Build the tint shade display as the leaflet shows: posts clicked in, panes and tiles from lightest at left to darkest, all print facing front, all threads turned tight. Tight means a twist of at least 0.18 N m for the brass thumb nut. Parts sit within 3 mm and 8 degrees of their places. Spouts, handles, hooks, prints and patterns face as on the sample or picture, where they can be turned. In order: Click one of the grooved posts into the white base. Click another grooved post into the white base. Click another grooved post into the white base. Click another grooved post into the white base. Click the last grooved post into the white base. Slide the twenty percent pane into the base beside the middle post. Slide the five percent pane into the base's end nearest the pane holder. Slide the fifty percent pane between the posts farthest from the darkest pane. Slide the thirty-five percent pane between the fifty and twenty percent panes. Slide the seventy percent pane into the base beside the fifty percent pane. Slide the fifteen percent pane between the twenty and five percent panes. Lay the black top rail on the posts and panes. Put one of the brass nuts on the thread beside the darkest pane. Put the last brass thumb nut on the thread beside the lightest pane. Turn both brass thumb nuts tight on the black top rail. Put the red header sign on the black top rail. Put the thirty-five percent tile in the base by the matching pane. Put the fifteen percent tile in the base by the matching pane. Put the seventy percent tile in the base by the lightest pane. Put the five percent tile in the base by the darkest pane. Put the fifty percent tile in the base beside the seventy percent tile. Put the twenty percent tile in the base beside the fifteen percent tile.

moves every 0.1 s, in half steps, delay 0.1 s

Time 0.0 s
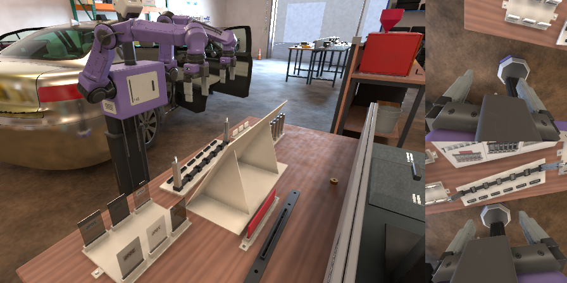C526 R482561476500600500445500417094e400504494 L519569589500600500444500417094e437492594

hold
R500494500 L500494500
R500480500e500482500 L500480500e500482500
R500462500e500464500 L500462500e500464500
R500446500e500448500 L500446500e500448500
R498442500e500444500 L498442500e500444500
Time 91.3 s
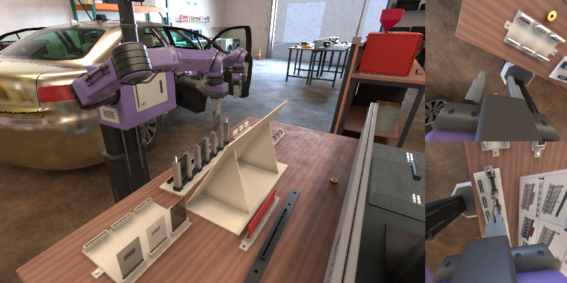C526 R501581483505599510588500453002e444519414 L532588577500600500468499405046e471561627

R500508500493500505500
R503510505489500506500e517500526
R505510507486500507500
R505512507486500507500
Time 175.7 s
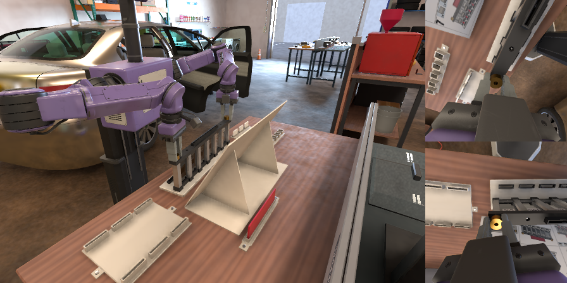C526 R466595417500600500540500592024e395537373 L514595508500600500406500533026e507531591

R500500500500644498500 L498498500500640500500
R500500500500644498500 L498498500500640498500e506534501
R500500500502642498500e498496502 L498498500502640498500
R500500500502642498500 L498498500502640500500
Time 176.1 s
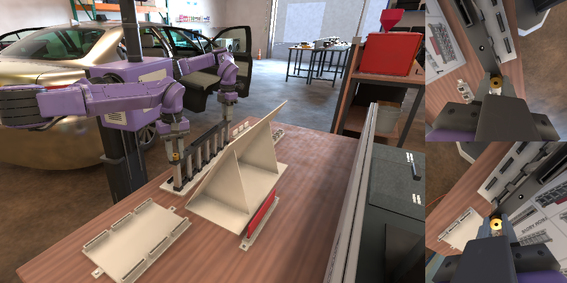C526 R466595417500600500594500534024e395535374 L514596507500600500458500591026e508536591

R500500500500642498500 L498498500502640500500e506534499
R500500500500644498500 L498498500502640500500
R500500500500644498500e496494501 L498498502502640500500
R500500500500644498500 L500498502502640500500
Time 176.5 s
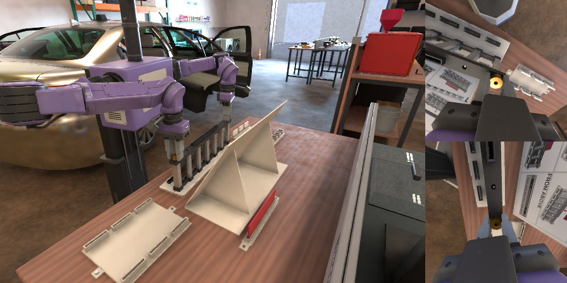C526 R466595417500600500584500446024e395533374 L514596507500600500545500589026e509543591

R500500500500642498500 L500498502502640500500
R500500500500642498500 L500498502502640498500e503530495
R500500500500642500500 L500498502502640498500
R500500500500642500500 L500498502502640498500
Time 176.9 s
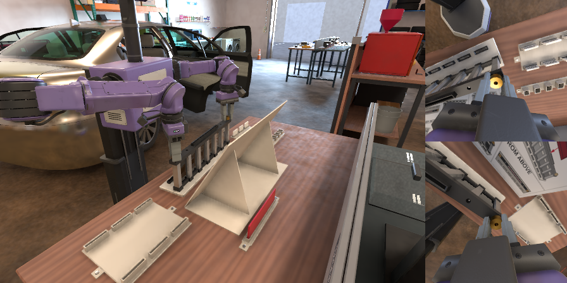C526 R466595417500600500529500404024e395531374 L514596507500600500592500540026e509547591

R500500500500642498500e497482505 L500498502502640498500e501534494
R500500500500642498500 L500498502500616498500
R500500500500642498500 L500498502500574498500
R500500500500642498500e498476508
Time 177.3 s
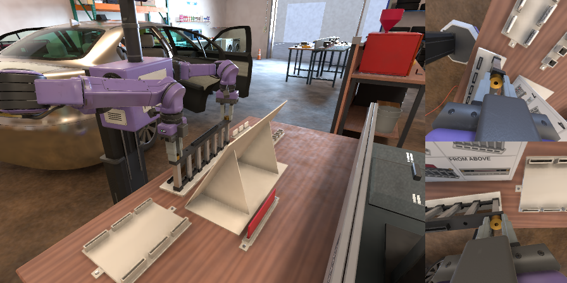C526 R466595417500600500450500413024e395528375 L514596507500600500593500464026e510553591

R500500500500642498500
R500500500500642498500e498472510
R500500500500644498500
R500500500500620498500e497470514
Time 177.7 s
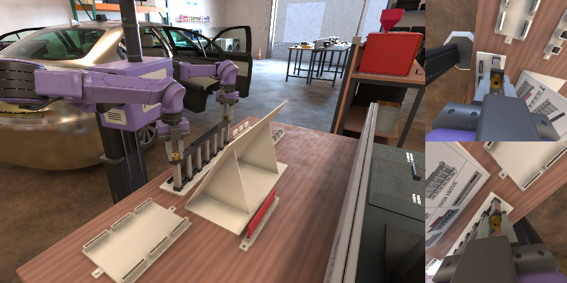C526 R466595417500600500403500476024e395522377 L514596507500600500587500450026e510554590

R500500500500576498500
hold
hold
hold
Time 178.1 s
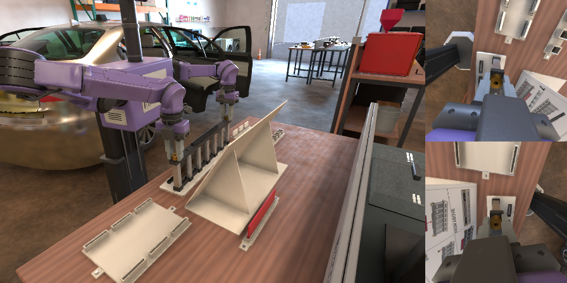C526 R466595417500600500404500529024e395518379 L514596507500600500587500450026e510554590

hold
R500498500500500498512 L500498502500498498511
hold
hold
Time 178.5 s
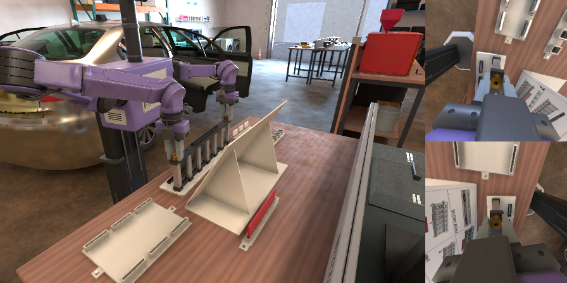C526 R466595417500600500404500529036e395518379 L514596507500600500587500450028e510554590

R500500502500500500500
R500500500500478500500 L500500500500476500500
R500500500500436500500e500522490 L502500500500436500500
R500500500500398500500 L502500500500396500500
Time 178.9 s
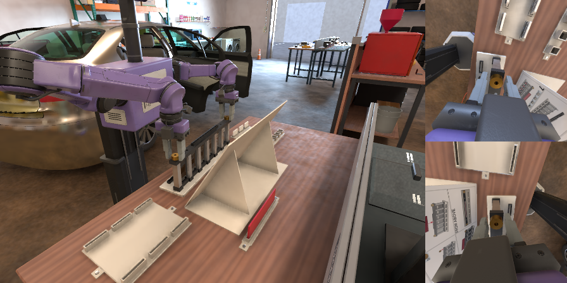C526 R466595417500600500403500524036e395519379 L514595508501600500590499456037e510552591

R500500500500374500500e499540484 L500500500500374500500e499472504
R500500500498368500500 L498500500498368500500
R500500500498366500500 L498500500498366500500
R500500500498366500500 L500498500498366500500e497468503
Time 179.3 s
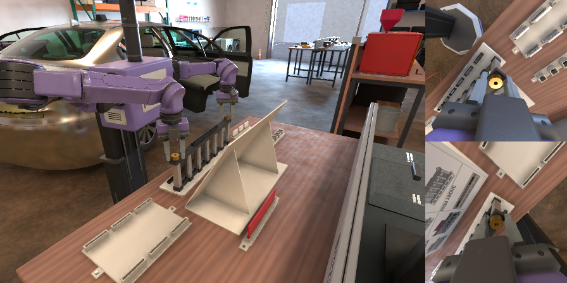C526 R466595417500600500406500465036e395524377 L514595508501600500599499514037e510549591

R500500500500366500500 L500498500500366500500
R500500500500368500500e500528492 L500498500500368500500e498474502
R500500500500368500500 L500500500500368500500
R500500500500366500500 L500500500498366500500
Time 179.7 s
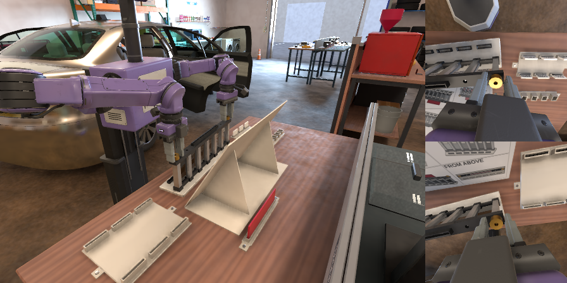C526 R466595417501600500465500406036e394530375 L514595508501600500555499584037e509542591

R500500500498366500500 L500500500498366500500e496470501
R500500500498366500500 L500500500498366500500
R498500500498366500500e501520496 L500500500500366500500e498476500
R498500500500366500500 L500500500500366500500
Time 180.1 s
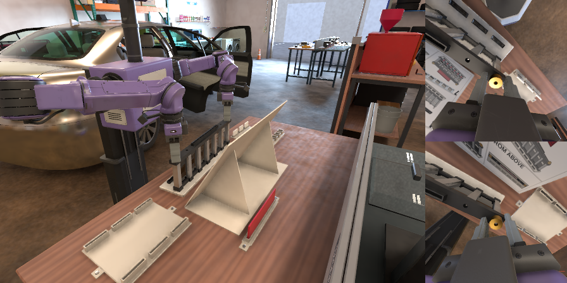C526 R466595417501600500539500408036e395532374 L514595508501600500481500598037e508537591

R500500500500366500500 L500500500500366500500
R500500500500366500500 L500498500498366500500
R500500500498366500500 L500500500498366500500e492468498
R500500500498364500500 L500500502500366500500
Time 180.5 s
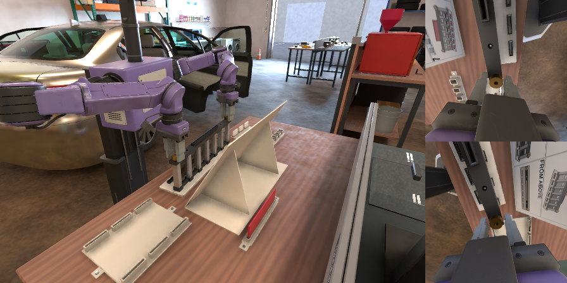C526 R466595417500600500592500461036e395534374 L514595507501600500418501558037e507531591

R500500500498364500500 L500500500500366500500e495474495
R500500500500366500500 L500498500500366500500
R500500500500368500500 L500500500498366500500
R500500500500368500500 L500500500498366500500e489464494
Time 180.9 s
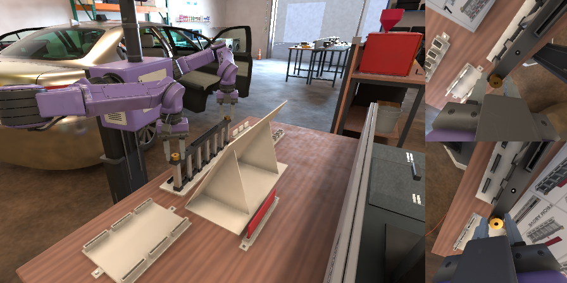C526 R466595417500600500596500527036e395535373 L514595507501600500400501495037e507528590

R500500502500366500500 L498500500498366500500
R500500502500366500500 L500498500500366500500e490466492
R500500500500366500500 L500498500500366502500
R500500500500366500500 L500500500500366502500
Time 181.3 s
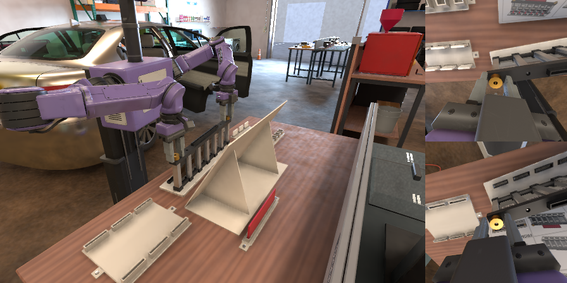C526 R466595417500600500551500586036e395537373 L514595507501600500432501427037e505521589

R500498500500366498500 L500500500498366500500e484458488
R500500500500380498500 L500500502500380500500
R498500500500406498500 L500500502500406500500
R498502500498438500500 L500502502500440500500e493484492
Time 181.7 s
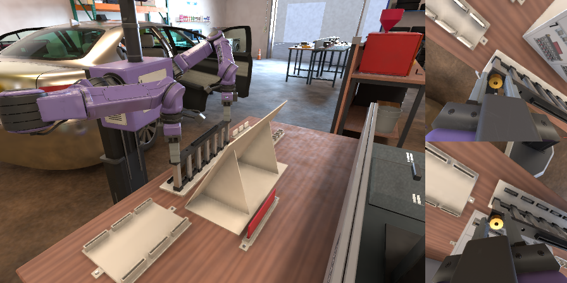C526 R467595417500600500479500598036e395538373 L514595507500600500500500400037e502515587

hold
L500502500500488500500
L500500500
R500500500500500500464 L500500500500500500463
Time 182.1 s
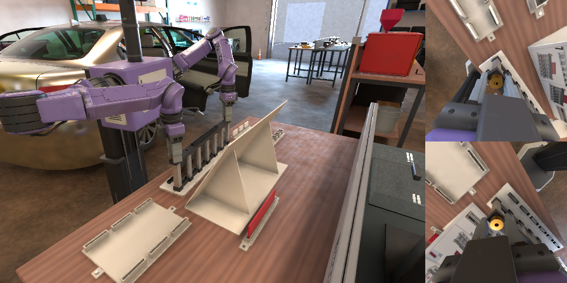C526 R466595417500600500453501588036e395538373 L514596508500600500527500404037e501513586

R500500500
hold
hold
R500500500500522500500e498506498 L500500500500522500500
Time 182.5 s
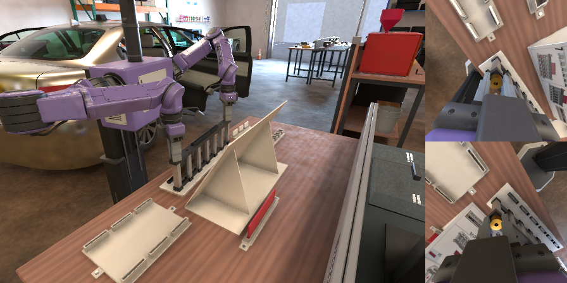C526 R466595417500600500453501588024e395538373 L514596508500600500527500404026e501513586

R500500500502564500500 L500500500500564500500
R500500500502602500500 L500500500500602500500e514534513
R500500500502624500500 L500500500500626500500
R500500500502630500500 L500498500500632500500e515546516
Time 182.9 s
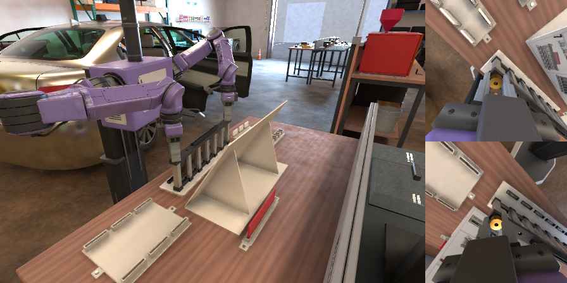C526 R466595417500600500487501599024e395538373 L514596508500600500491500400026e503517587

R500500500502634500500 L500498500500634500500
R500500498502634498500 L500498500500634500500e514542511
R500500498502636498500 L500498500500632500500
R500500498502634498500 L500498500502632500500e512538509
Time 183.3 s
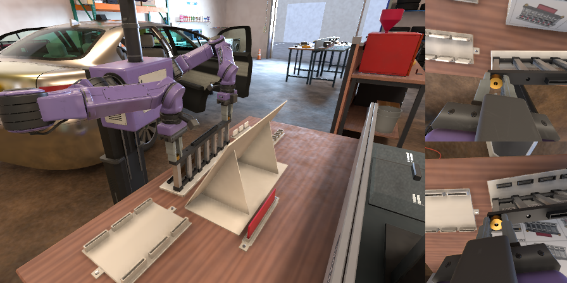C526 R466596417500600500559500581024e395537373 L514596507500600500424500434026e505524589

R500500498502634498500 L500498500502632500500
R500500498500632498500 L500498500502634500500
R500500498500634500500 L500498500502634498500e509534506
R500500498500634500500 L500498500500636498500
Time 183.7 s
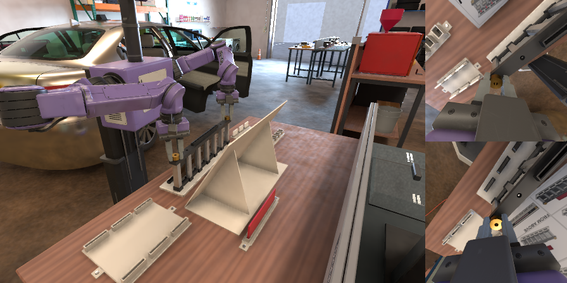C526 R466596418500600500598500518024e395535374 L514596507500600500400500504026e507529590

R500500498500634500500e498496500 L500498500500636498500
R500498498500632500500 L500498500500636498500
R498498498500632500500 L500498500500634498500e505532503
R498498498500634498500 L500498500500634498500
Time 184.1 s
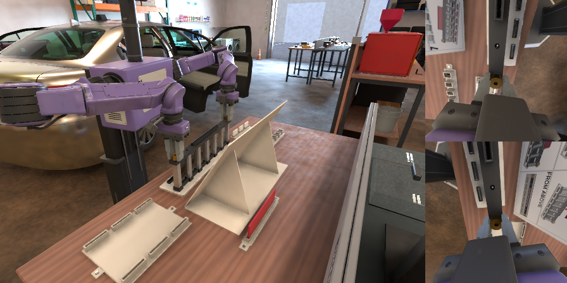C526 R466596417500600500588500453024e395534374 L514596507500600500425500566026e508533591

R498498498500634498500 L500498500500634498500e505536503
R498498500500634500500 L500498500500634498500
R498498500500634500500 L500498500500632498500
R498498500500634500500 L500498500500632498500e502526498
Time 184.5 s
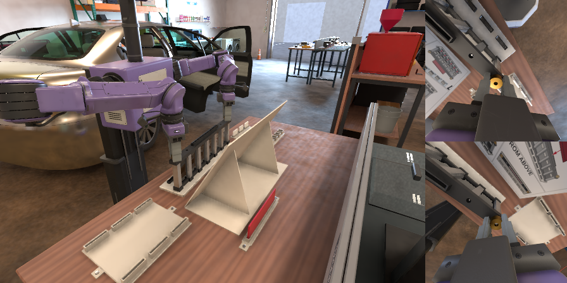C526 R467596417500600500532500405024e395532374 L514596508500600500491500600026e509539591

R498498500500634500500 L500498500500634498500
R498498500500610498500 L500498500500634498500e503532497
R498498500500570498500 L500498500500634498500
L500498500500634498500e504536499
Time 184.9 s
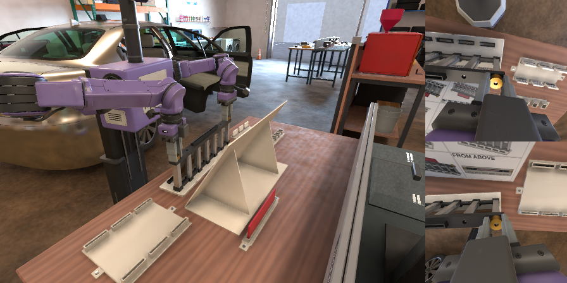C526 R467596417500600500459500409024e395529375 L514596508500600500562500578026e509543592

Re498500498 L500498500500636498500
L500498500500612498500
L500498500500572498500
hold
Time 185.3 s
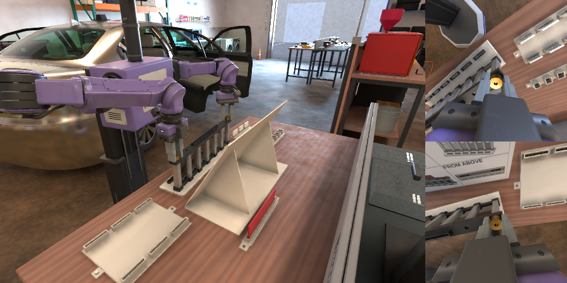C526 R467596417500600500447500415024e395528375 L514596508500600500600500509026e510550591

hold
hold
hold
R498498500500500500512 L500498500500500498511
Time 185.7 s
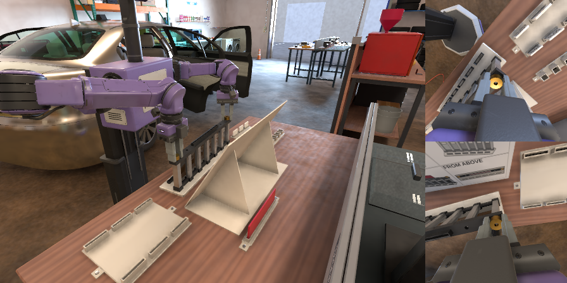C526 R467596417500600500447500415024e395528375 L514596508500600500600500501026e510550591

hold
hold
L500500500500498500500
R502500500500492498500 L500500500500492500500
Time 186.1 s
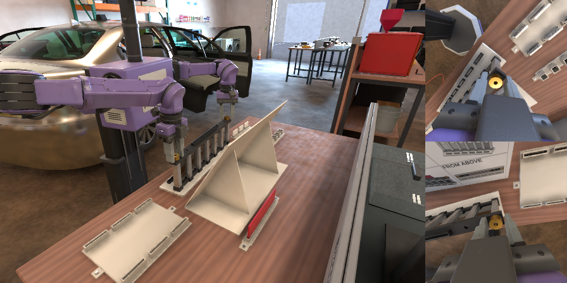C526 R466595417500600500447500415036e395528375 L514596508501600500600499500037e510550591

R502500500500456498500 L500500500500456500500
R500500500500416500500 L500500500500416500500
R500500500500384500500 L500498500500384500500e499472504
R500500500500372500500e501516496 L500498500498372500500
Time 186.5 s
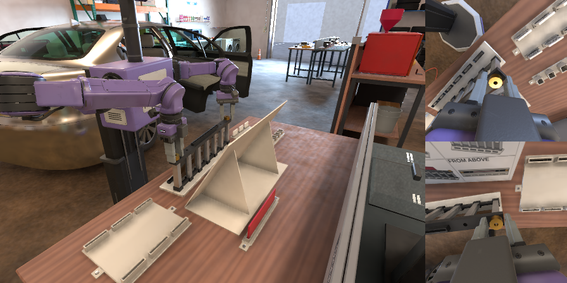C526 R466595417501600500472500404036e394530375 L514596507501600500596499528037e510547591

R500500500500368500500 L500500500498368500500
R500500500500368500500 L498502502500366500500
R500498500498366500500 L498498500500366500500
R500500500498366500500e501518496 L498498500500366500500e498466500
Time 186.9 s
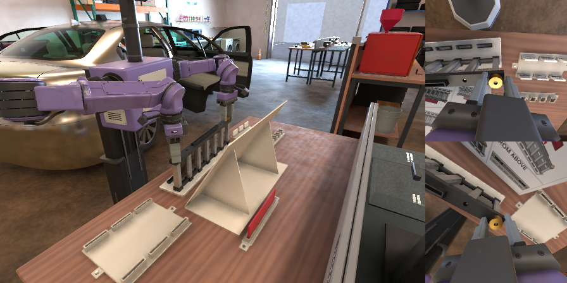C526 R466595417500600500545500411036e394532374 L514596508501600500551500586037e509542591

R498500500498366500500 L500498500498366500500
R500500500500368500500 L500500500498368500500e496474501
R500500500500368500500 L502500500498368500500
R500500500500366500500 L500500500500368500500e497472497
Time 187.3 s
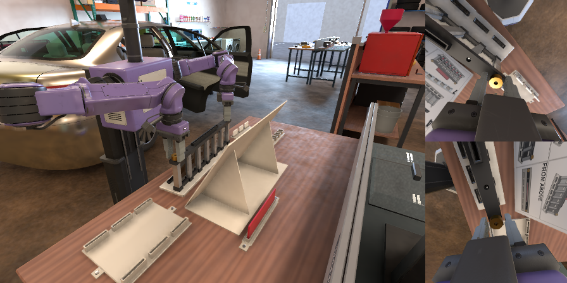C526 R466595417500600500591500457036e395535374 L514596508501600500487500599037e508538591

R500500500498366500500 L500500500500366500500
R500500500498366500500 L500500500500366500500
R500500500498366500500 L500500500500366500500e494470499
R500500502500366500500 L500500500498366500500
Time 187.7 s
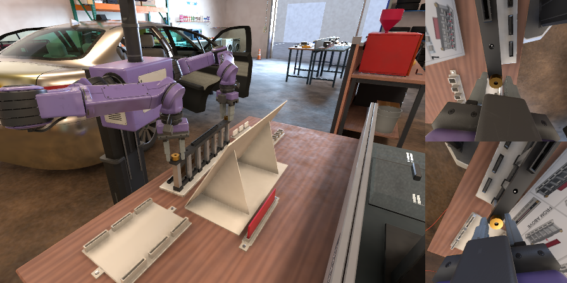C526 R466595417500600500591500541036e395536373 L514596507501600500417500555037e507531591

R500500502500366500500 L500500500498366500500
R500498500500366500500 L500498500498366500500e491468496
R500500500500366500500 L500498500500366500500
R500500500500366500500 L500498500500366500500e491468494
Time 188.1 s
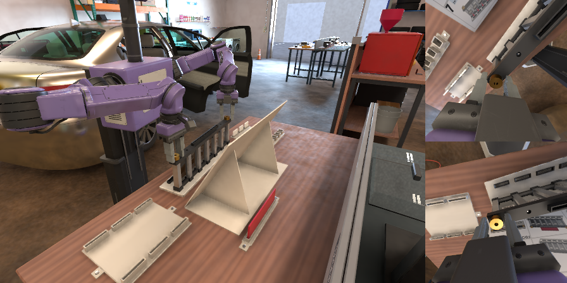C526 R466596417500600500546500589036e395537373 L514596507501600500400501491037e506527590

R500500500500368500500 L500500500500368500500
R500500500500368500500 L500500502498368500500
R500500500500368500500 L500500502498368500500e488464491
R500500500500370500500 L498500500498372500500
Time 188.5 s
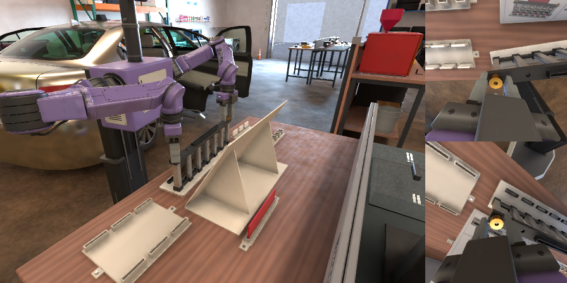C526 R467596417500600500473500596036e395538373 L514596507501600500434501425037e505521589

R498500500500392500500 L498500500500392500500
R500500500500422500500 L500500500500422500500e491478492
R500502500500456500500 L500498500500454500500
hold
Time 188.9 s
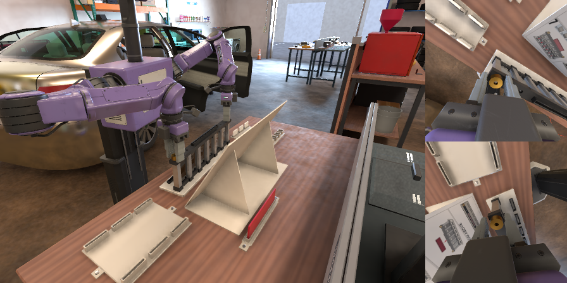C526 R466596417500600500418500558036e395539373 L514596507501600501496501400037e503515587

hold
R500500500500498500464 L500500500500500500463
L500500500
hold
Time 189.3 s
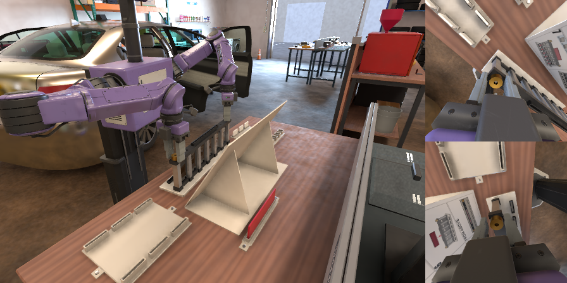C526 R466596417500600500415500553024e395539373 L514596508501600500501500400026e502515587

hold
R500500500500508500500 L500500500500508500500
R500500500500544500500 L500500500500544500500
R500500500500586500500e498504500 L500500500500586500500e512530511
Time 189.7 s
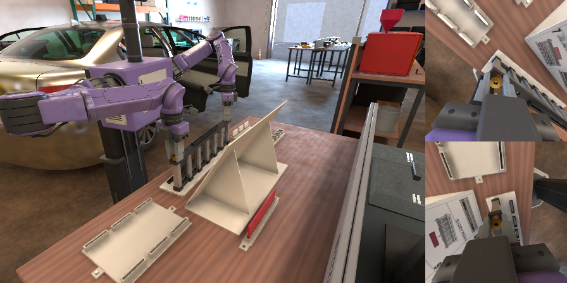C526 R466596417500600500416500554024e395539373 L514596508501600500499500400026e502515587

R500500500500620500500 L500500500500620500500
R500500500500634500500 L500500500500632500500
R500500500500638500500 L500500500502636500500e514540511
R500498500500638500500 L500500500502636500500
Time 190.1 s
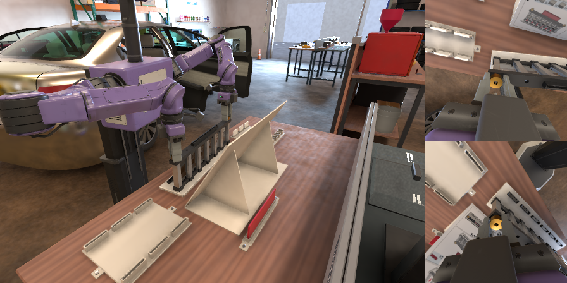C526 R466596417500600500466500594024e395539373 L514596508501600500439500421026e504520589

R500498500500638500500 L500500500502638500500
R500498500500638498500 L500500500502638500500e511538506
R500498500500638498500 L500500500502638500500
R500498500500638500500 L500500500502638500500
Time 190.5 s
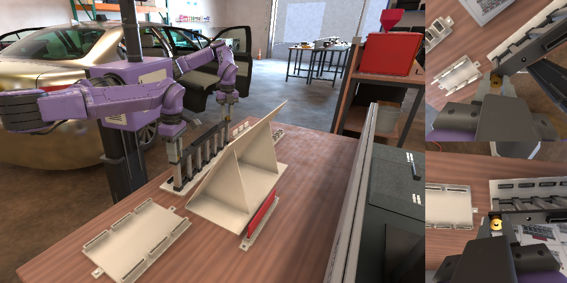C526 R466596417500600500551500586024e395537373 L514596508500600500400500497026e506528591

R500498500500636498500 L500500500502638500500e510534502
R500498500500636498500 L500500500502638500500
R500498500500638498500e496496501 L500500500502638500500e510538502
R500498500500638498500 L500500500500638500500
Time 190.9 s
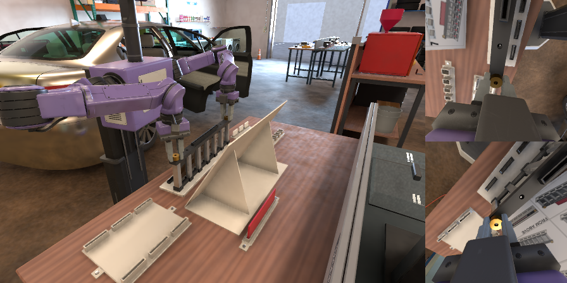C526 R466596417500600500597500525024e395535373 L514596508500600500427500568026e508534591

R500498500500638498500 L500500500500636500500
R500498500500630498500 L500500500500630500500e504528501
R500498500500594498500 L500500500500594500500
R500498500500552498500
